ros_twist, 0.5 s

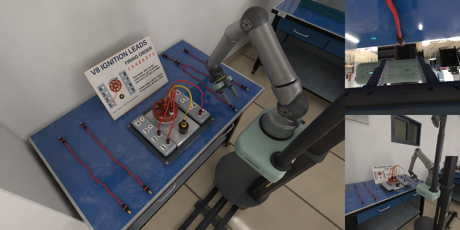R 305 -22 865, -82 5 -57, -6 -100 0, 56. Base. Camera 12 725 1768, 41 -39 -82, -69 -72 0

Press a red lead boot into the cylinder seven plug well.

twist: {linear: {x: -0.040, y: 0.003, z: -0.076}, angular: {x: 0.00, y: 0.00, z: 0.01}}
gripper: {position: 0.026}
cmd_vel: {linear: {x: 0.000, y: 0.000}, angular: {z: 0.000}}
